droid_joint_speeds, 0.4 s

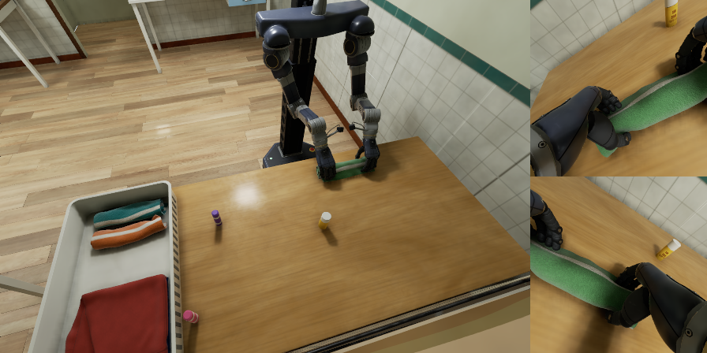R joints -50 28 49 91 -13 -71 2, 549 -74 819, 2 17 -98, 100 -3 2, 56, tips 15 11 124, 21 81 125, 4 82 125, -12 81 122, -27 77 109. L joints 20 25 -39 91 10 -71 25, 553 95 820, 2 -17 -98, -100 2 -3, 52, tips 15 -14 124, 21 -81 125, 4 -82 124, -12 -82 121, -27 -82 111. Torso joints 556. Base. Camera 1153 -548 1733, -58 15 -80, 26 97 -1

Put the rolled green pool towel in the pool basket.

[0.00, 0.00, 0.00, 0.01, 0.00, -0.01, -0.01, 0.56, 0.000, 0.009, 0.000, 0.000, -0.013, 0.000, -0.002, -0.011, 0.001, -0.002, -0.013, 0.000, 0.000, -0.014, 0.000, 0.00, 0.01, 0.00, 0.00, 0.01, -0.01, 0.00, 0.57, 0.001, -0.007, 0.000, 0.000, 0.007, 0.000, 0.001, 0.011, 0.001, -0.002, 0.012, 0.000, 0.000, -0.008, 0.000, 0.000, 0.000, 0.000, 0.000]
